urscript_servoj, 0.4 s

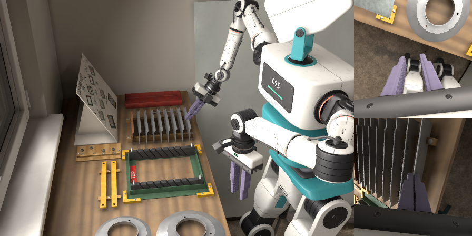R joints 25 112 -95 120 -49 -21 55, 264 -542 57, 58 -11 -81, -79 15 -59, 1. L joints 108 50 -106 129 -82 81 94, 341 180 218, -1 0 -100, 30 -95 0, 31. Torso joints 376. Base. Camera 837 1142 1135, -25 -82 -52, -95 30 -1
servoj([0.4301, 1.9468, -1.6497, 2.0881, -0.8514, -0.3631, 0.9645]) # right
rq_move(252) # right
servoj([1.8783, 0.8698, -1.8483, 2.2509, -1.4352, 1.4147, 1.6444]) # left
rq_move(194) # left
set_torso([0.376])
set_base([0.000, 0.000, 0.0000])

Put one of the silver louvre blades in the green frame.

servoj([0.6556, 1.9587, -1.8023, 2.0852, -0.7113, -0.2976, 0.7687]) # right
rq_move(255) # right
servoj([1.8784, 0.8691, -1.8482, 2.2495, -1.4345, 1.4151, 1.6436]) # left
set_base([0.000, 0.000, -0.0001])
